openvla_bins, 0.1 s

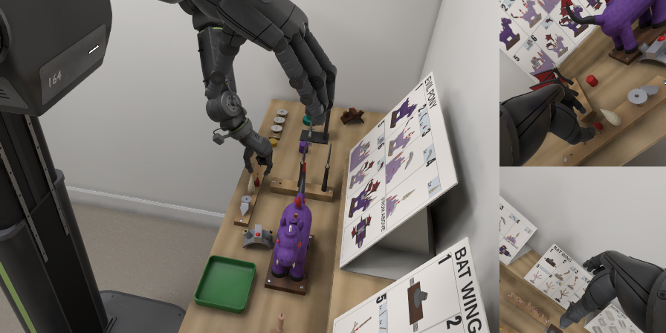R 15 -64 395, -2 79 62, 97 16 -17, 81, tips 13 -10 103, 18 89 104, 3 90 105, -11 90 102, -24 88 86. L 24 12 1170, -2 79 61, -97 -15 17, 16, tips 12 -19 104, 12 -59 105, 6 -36 62, -8 -33 56, -18 -32 51. Base. Camera 796, 2 -79 -62

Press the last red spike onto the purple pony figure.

128 128 128 128 128 128 255 128 128 128 128 128 128 128 128 128 128 128 128 128 128 128 128 131 130 128 128 128 51 128 128 128 128 128 128 128 128 128 128 128 128 128 128 128 128 128 128
